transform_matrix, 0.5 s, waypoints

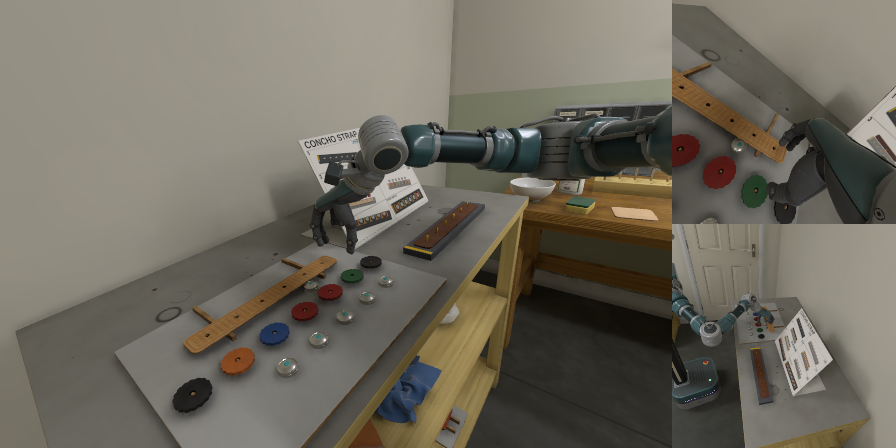R 572 -291 84, 1 0 -100, 98 -21 1, 56, tips 15 11 125, 24 82 126, 6 83 125, -10 40 66, -21 39 60. Base. Camera 283 194 352, 47 -80 -37, -88 -47 -9
matrix: 0.214 0.977 0.011 0.572 0.977 -0.214 0.002 -0.291 0.005 0.010 -1.000 0.084; gripper: 0.056; thumb: 0.015 0.011 0.125; index: 0.024 0.082 0.126; middle: 0.006 0.083 0.125; ring: -0.010 0.040 0.066; little: -0.021 0.039 0.060
base: 0.000 0.000 0.000

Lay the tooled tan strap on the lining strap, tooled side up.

matrix: 0.213 0.977 0.013 0.646 0.977 -0.213 0.002 -0.172 0.004 0.012 -1.000 0.069; index: 0.024 0.083 0.126
